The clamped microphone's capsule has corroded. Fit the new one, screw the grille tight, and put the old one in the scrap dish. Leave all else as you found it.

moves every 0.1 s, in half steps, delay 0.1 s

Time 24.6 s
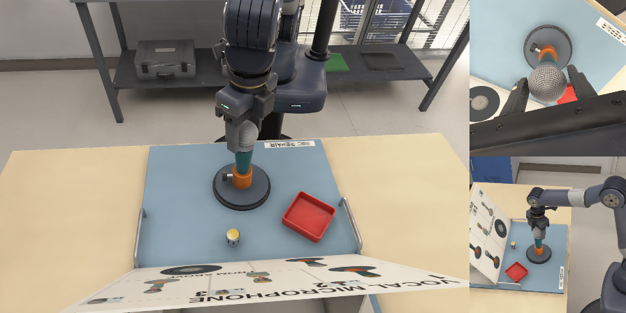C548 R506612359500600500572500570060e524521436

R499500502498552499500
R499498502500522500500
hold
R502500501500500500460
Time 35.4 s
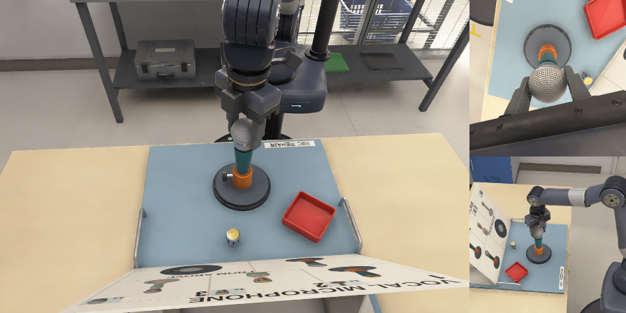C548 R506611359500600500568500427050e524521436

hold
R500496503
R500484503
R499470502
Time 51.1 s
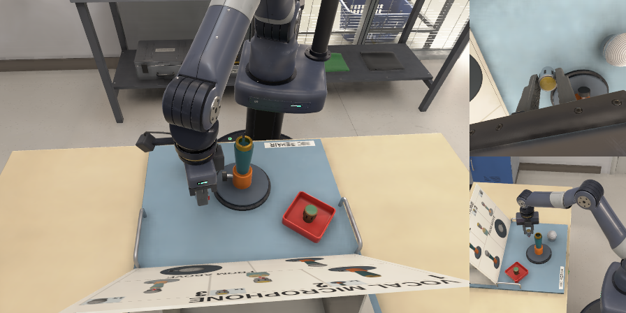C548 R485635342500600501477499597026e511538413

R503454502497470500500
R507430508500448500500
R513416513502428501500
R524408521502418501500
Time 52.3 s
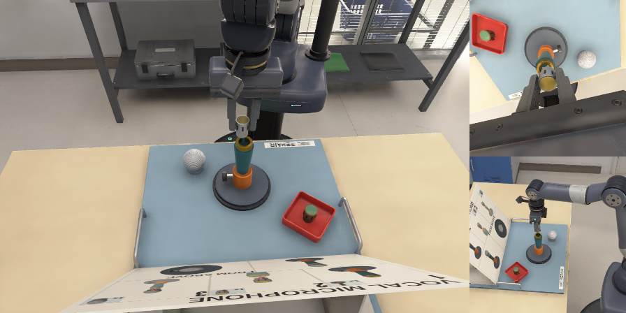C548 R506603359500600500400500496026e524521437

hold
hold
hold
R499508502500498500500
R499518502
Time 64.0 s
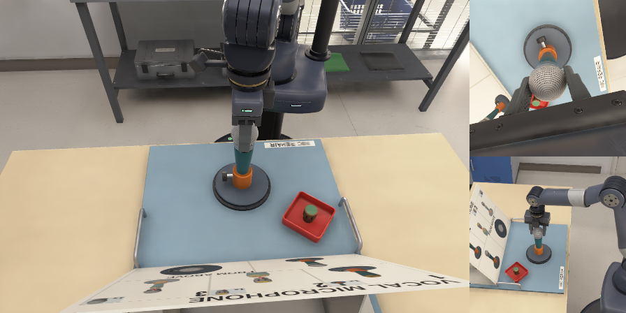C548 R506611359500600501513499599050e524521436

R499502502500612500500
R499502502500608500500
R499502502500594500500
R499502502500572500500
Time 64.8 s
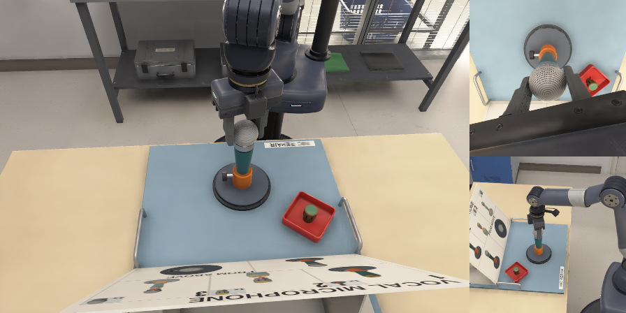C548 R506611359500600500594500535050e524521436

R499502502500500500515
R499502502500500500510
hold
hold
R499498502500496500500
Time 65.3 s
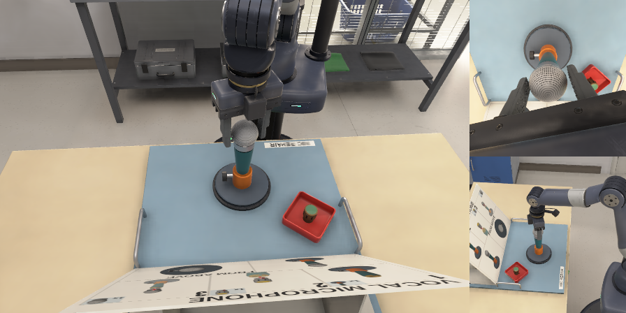C548 R506612359500600500594500535060e524521436

R499498502500472500500
R499498502500442500500
R500498500500416500500
R500498500500398500500
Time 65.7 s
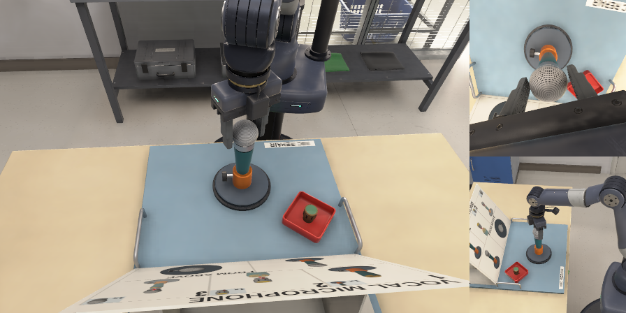C548 R506612359500600500587500549060e524521436

R500500503500394500500
R500500503500390500500
R499498502500392500500
R499498502500390500500
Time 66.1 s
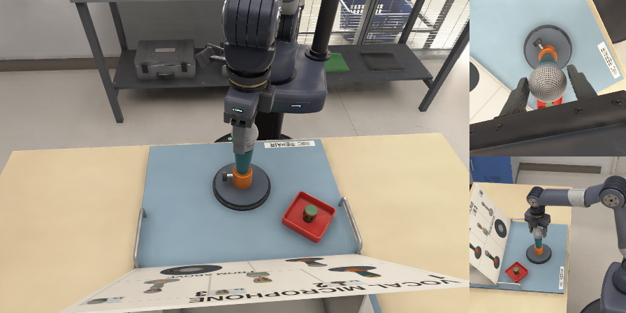C548 R506612359500600500529500596060e524521436

R499500502500390500500
R500500500500392500500
R499500502500392500500
R500498503500394500500
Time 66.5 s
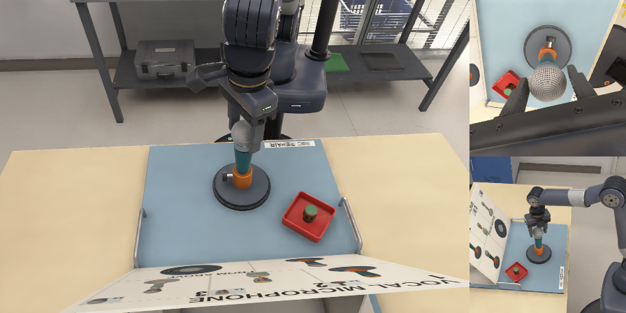C548 R506612359500600500448500585060e524521436

R500498503500392500500
R502498501500390500500
R499500502500390500500
R499500502500390500500
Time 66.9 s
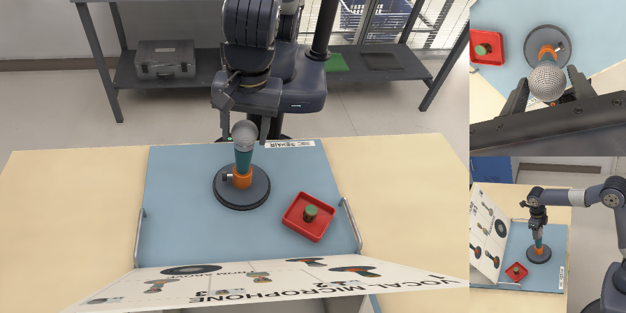C548 R506611359500600500400500509060e524521436

R499500502500392500500
R499498502499392502500
R499498502499390502500
R502498501500392500500
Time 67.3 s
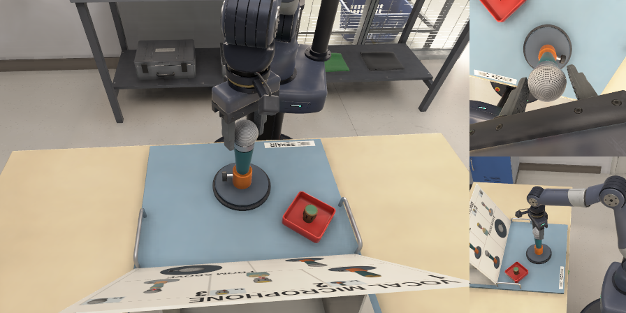C548 R506612359500600500420500440060e524521436

R500500500502390501500
R499500502500390500500
R499500502500392500500
R499498502499396502500
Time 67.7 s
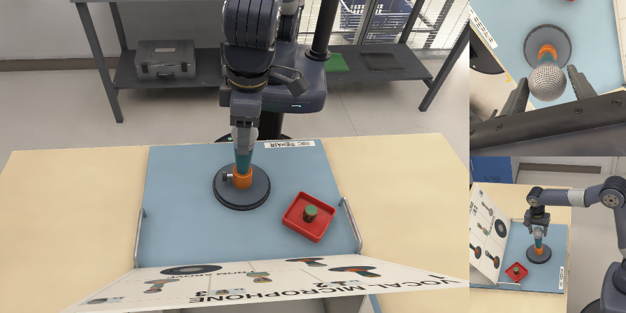C548 R506612359500600500502500400060e524521436

R502498501499408502500
R500498503500428500500
R499500502500458500500
hold
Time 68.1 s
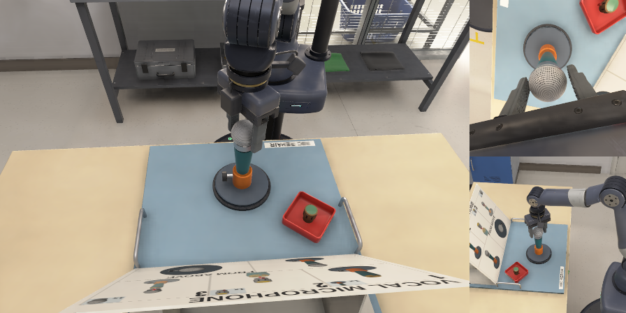C548 R506611359500600500564500424060e524521436

hold
R499498502500500500460
R499498502500500500460
R499498502500502500460
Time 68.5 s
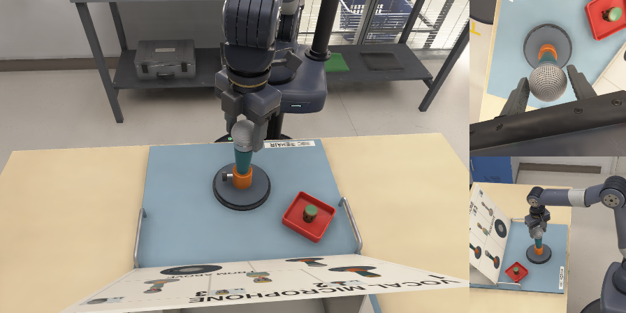C548 R506612359500600500569500428055e524521436

R500500503500502500490
R500500503500506500490
R500500503500528500490
R500500503500558500500
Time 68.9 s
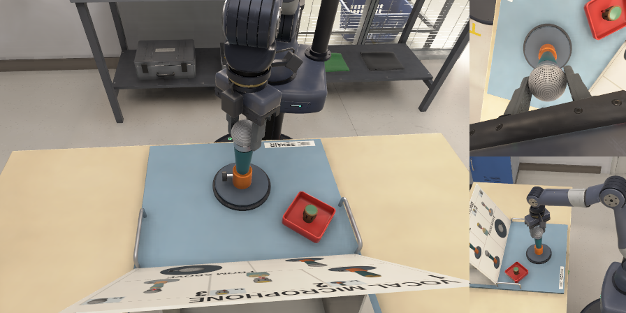C548 R506611359500600500568500426050e524521436

R499500502500584500500
R499500502498600499500
R499500502498608499500
R499500502498608499500
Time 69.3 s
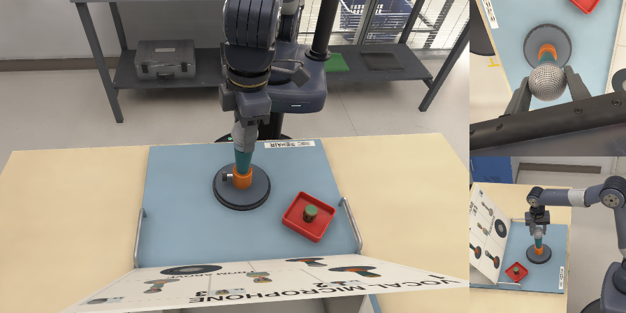C548 R506611359500600500515500401050e524521436

R499498502498610499500
R499498502498610499500
R499498502500608500500
R499498502500608500500
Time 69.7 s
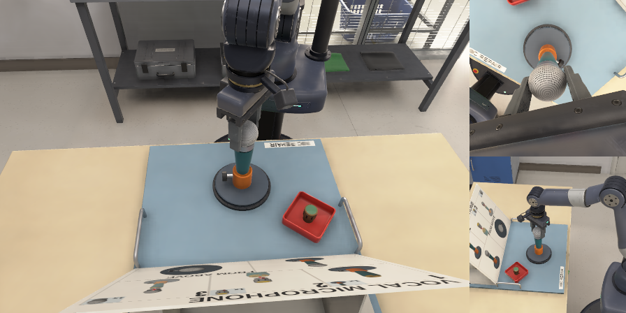C548 R506612359500600500437500423050e524521436

R499498502500608500500
R499498502500608500500
R499498502500610500500
R499498502498608499500
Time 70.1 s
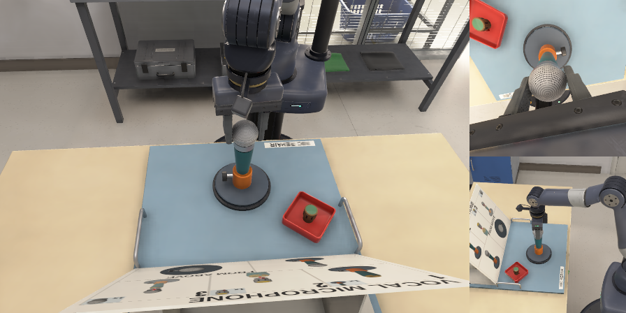C548 R506612359500600500400500495050e524521436

R499498502498610499500
R497498500500608500500
R497498500500608500500
R497498500498608499500
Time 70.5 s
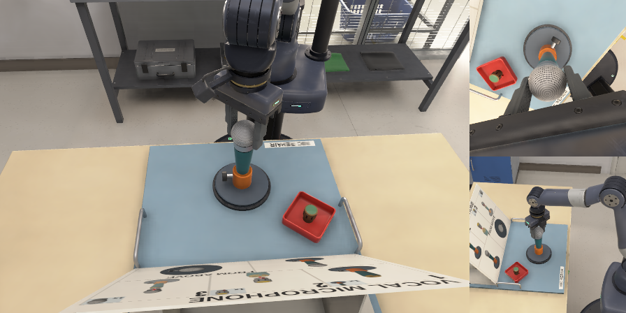C548 R507612359500600500429500571050e524521436

R497498500498608499500
R497498500500608500500
R497498500499610502500
R497498500499610502500
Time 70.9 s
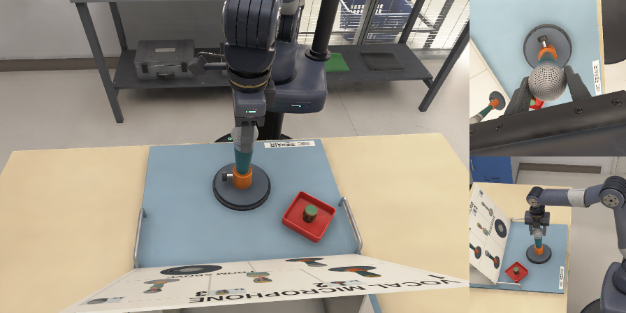C548 R507612359500600501504499600050e524521435

R498498503498610499500
R498498503498604499500
R498498503500594500500
R498498503500572500500
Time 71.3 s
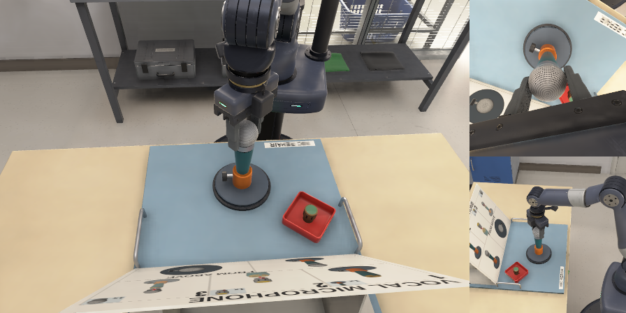C548 R507612359501600500577500564050e524521436

R498498503500540500500
hold
hold
R498498503500500500515
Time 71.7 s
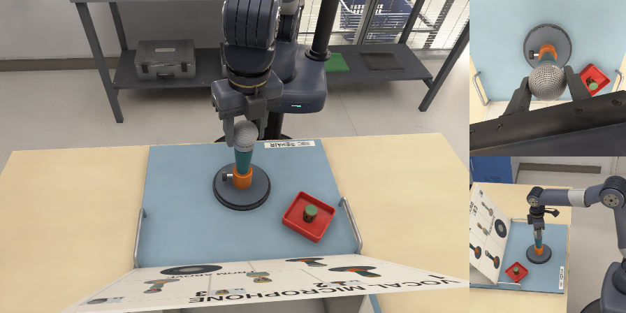C548 R506612359500600500594500535050e524521436

R498498503500500500510
hold
hold
R502498501500494500500
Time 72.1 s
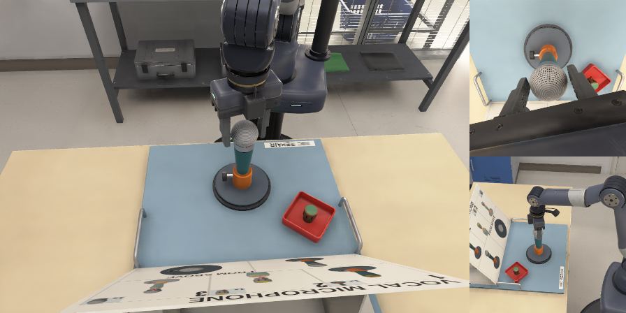C548 R506612359500600500594500534060e524521436

R502498501500470500500
R499500502500442500500
R499500502499416502500
R499498502499398502500
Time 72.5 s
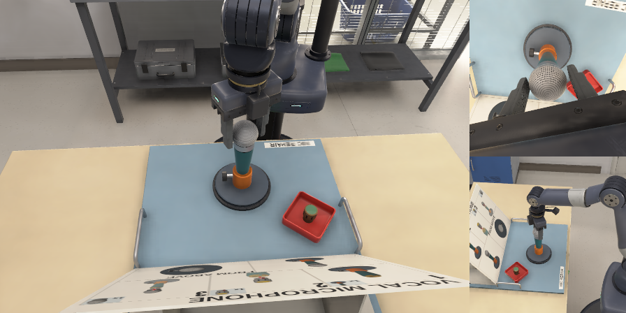C548 R506611359500600500584500555060e524521436

R500498503502392501500
R499500502502392501500
R500500500500390500500
R499498502500390500500
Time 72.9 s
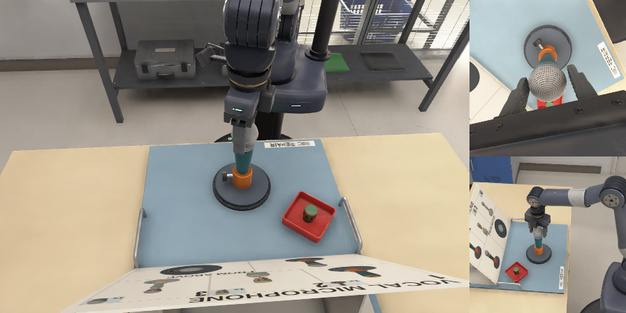C548 R506611359500600500529500596060e524521436

R499498502500392500500
R499500502500392500500
R499500502500392500500
R500498503500392500500
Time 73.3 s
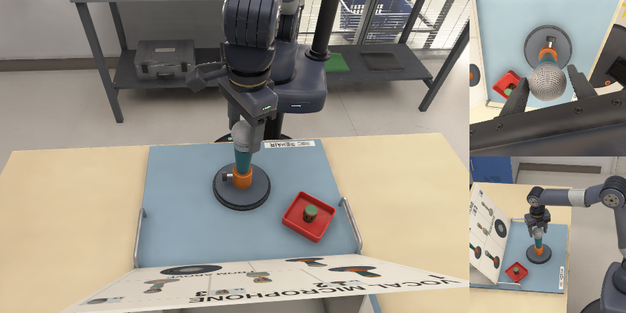C548 R506612359500600500439500580060e524521436

R502498501500392500500
R500500500500390500500
R499500502502390501500
R499498502500392503500
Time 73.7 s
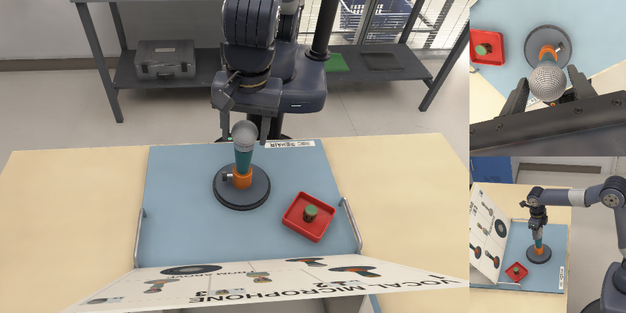C548 R506612359500600500400500508060e524521436

R500498503500390500500
R500498503500390500500
R499500502500390500500
R499500502500392500500
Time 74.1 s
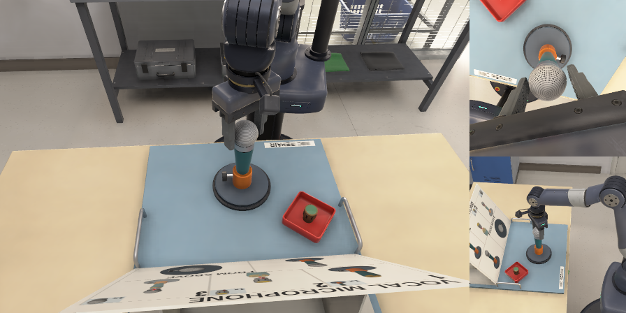C548 R506611359500600500427500432060e524521436

R499498502500392500500
R500498500500392500500
R500498500500390500500
R499500502499396502500
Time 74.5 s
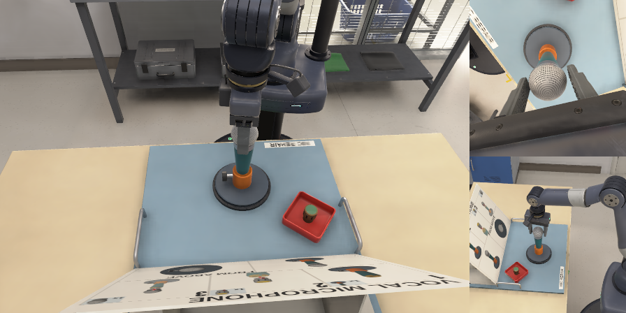C548 R506611359500600500502500400060e524521436

R499500502499408502500
R500498503500428500500
R500498503500458500500
hold
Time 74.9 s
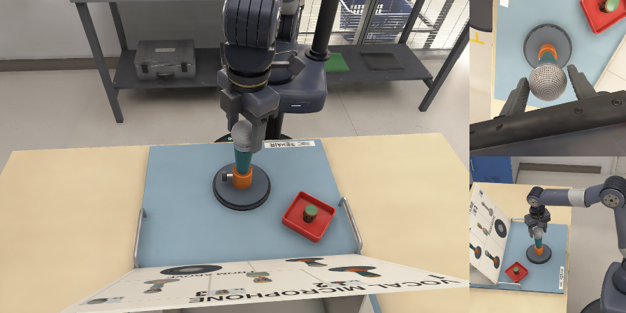C548 R506612359500600500565500424060e524521436

hold
R500500500500500500460
R499500502500500500460
R499500502500500500460
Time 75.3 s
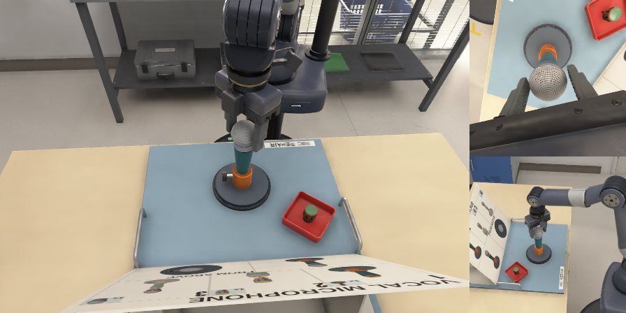C548 R506611359500600500569500428060e524521436

R499498502500500500460
R499498502500506500490
R499498502500530500490
R499498502500558500490
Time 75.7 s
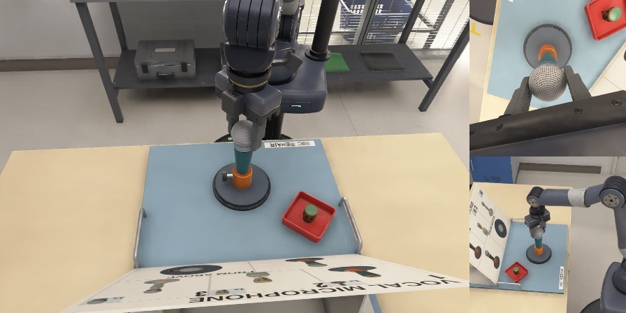C548 R506612359500600500568500427050e524521436

R499498502500584500500
R499498502498600499500
R499498502498608499500
R499498502498610499500
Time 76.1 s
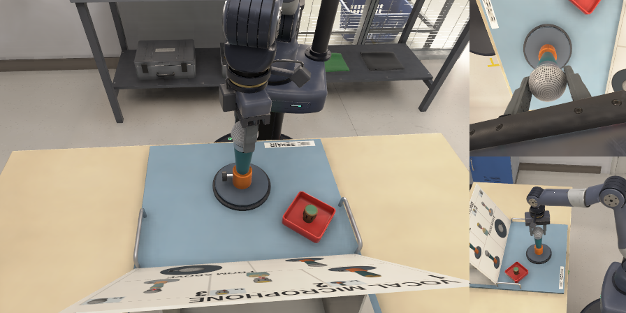C548 R506612359500600500516500401050e524521436

R499498502498610499500
R499498502500610500500
R499498502500608500500
R499498502500610500500
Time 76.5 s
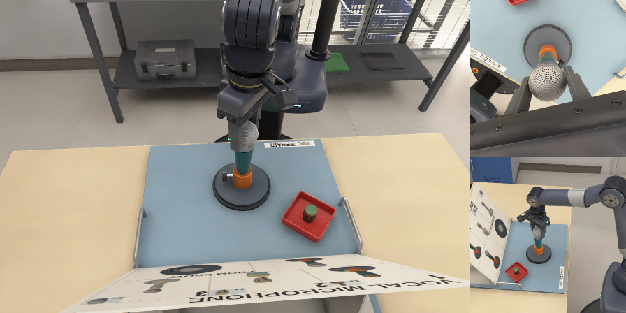C548 R506612359500600501437500422050e524521436

R499498502500608500500
R499498502498608499500
R499498502498610499500
R499498502500610500500
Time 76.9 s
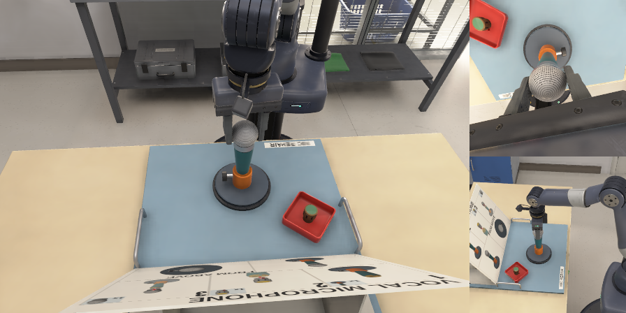C548 R506612359500600500400500494050e524521436

R499498502500608500500
R499498502500608500500
R499498502500610500500
R499498502500608500500
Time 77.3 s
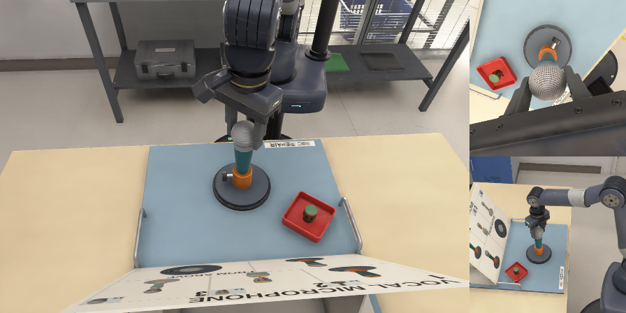C548 R506612359500600500429500570050e524521436

R499498502500608500500
R499498502498610499500
R499498502498608499500
R499498502500610500500
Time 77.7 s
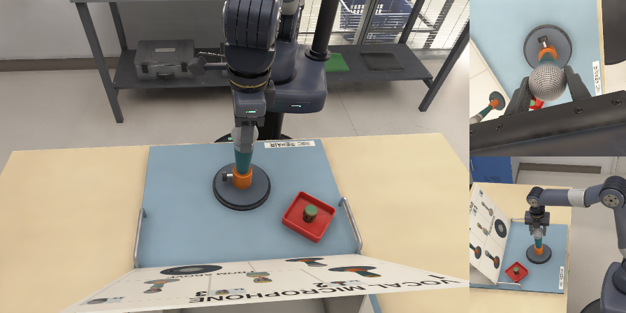C548 R506612359500600500504500600050e524521436

R499498502500608500500
R499496502500606500500
R499496502500592500500
R499496502500572500500
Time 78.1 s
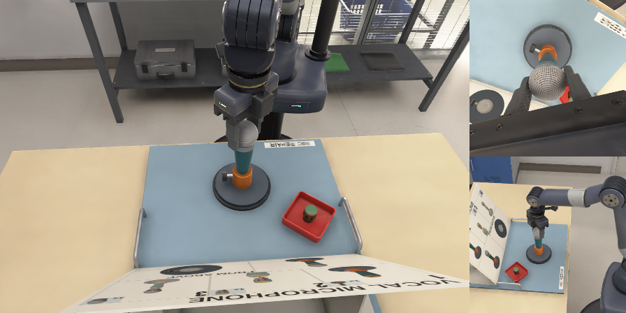C548 R506612359500600500577500564050e524521435

R499496502500542500500
hold
hold
R499496502500500500514
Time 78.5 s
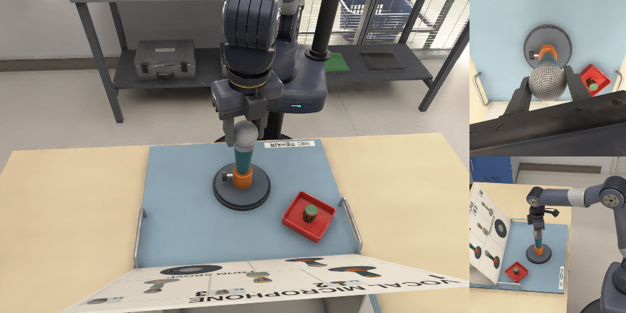C548 R506612359500600500594500535050e524521435

R499496502500500500510
hold
hold
R499500502500494500500
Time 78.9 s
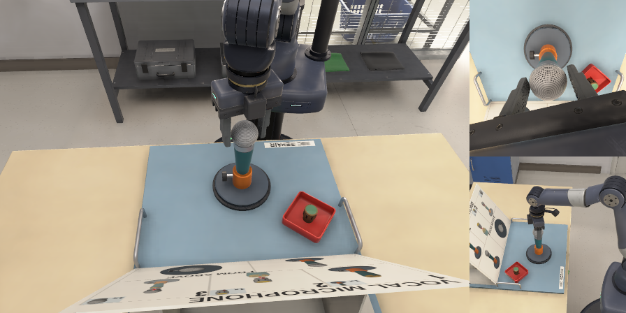C548 R506611359500600500594500535060e524521436

R499500502500470500500
R500500503500442500500
R500500503500416500500
R499498502500400500500
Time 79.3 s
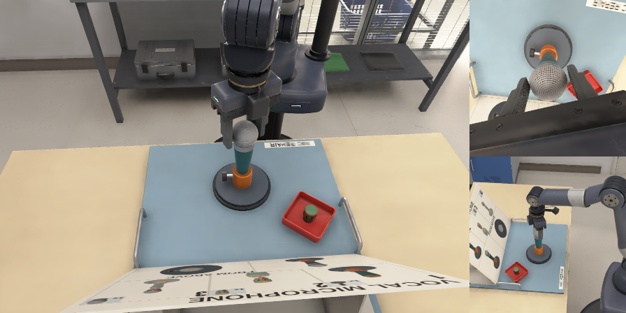C548 R506612359500600501584500555060e524521436

R499498502500392500500
R500500500500390500500
R500500500500392500500
R499498502500392500500
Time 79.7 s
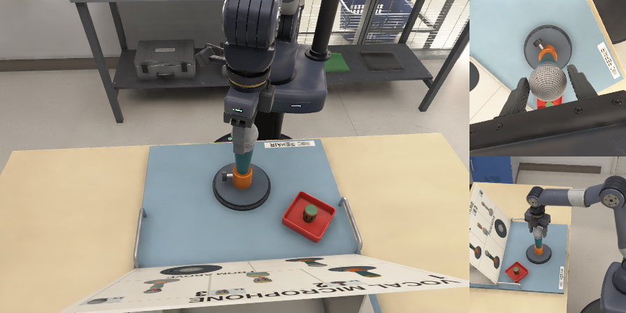C548 R506612359500600500519500598060e524521436

R500498503500390500500
R500500503500392500500
R499500502500394500500
R499498502500390500500
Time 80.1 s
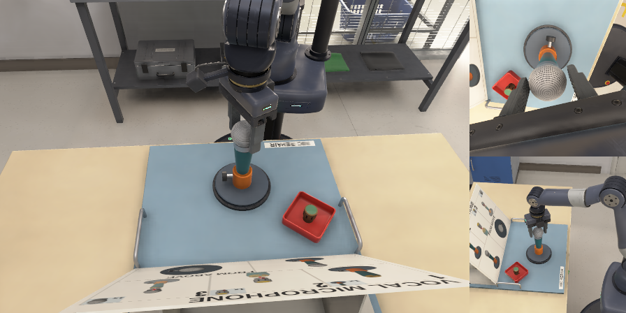C548 R506612359500600500440500580060e524521436

R499498502500392500500
R499498502500392500500
R499500502500390500500
R502500501500392500500
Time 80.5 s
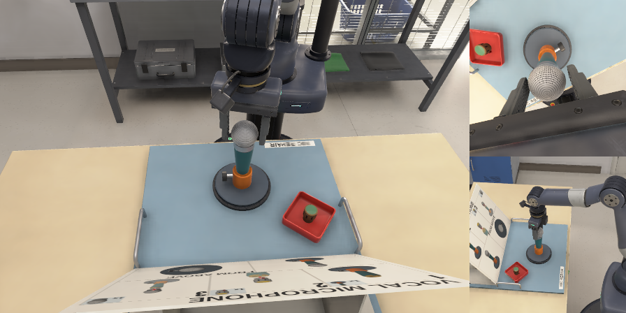C548 R506611359500600500400500508060e524521436

R502498501500392500500
R499498502499392502500
R499500502499392502500
R500500503502390501500
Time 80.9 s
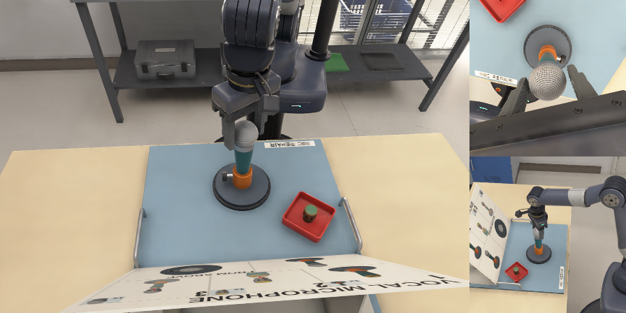C548 R506611359500600500426500433060e524521436

R500498503502390501500
R499498502500390500500
R499498502500392500500
R500500500500396500500
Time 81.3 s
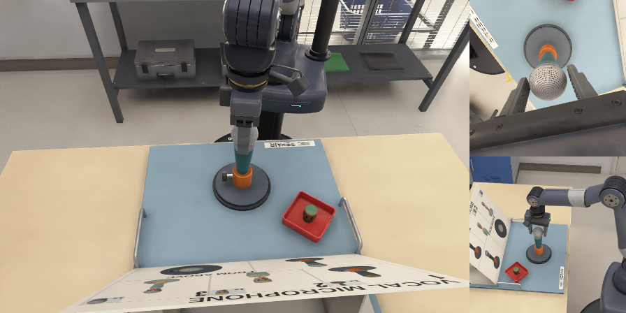C548 R506611359500600500491500400060e524521436

R500500500500410500500
R499498502500428500500
R499498502500458500500
hold
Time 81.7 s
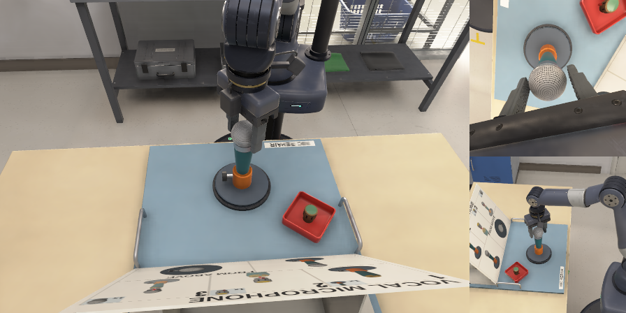C548 R506612359500600501560500420060e524521435

hold
R499500502498500499460
R500500503498500499460
R500498503500500500460
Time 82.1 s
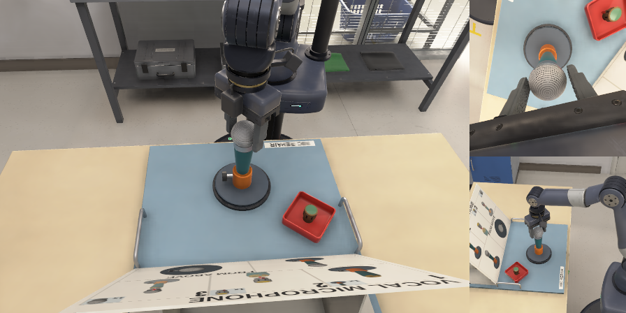C548 R506612359500600500569500428055e524521436

R500498503500500500490
R500498503500506500490
R500498503500530500490
R500498503500558500500
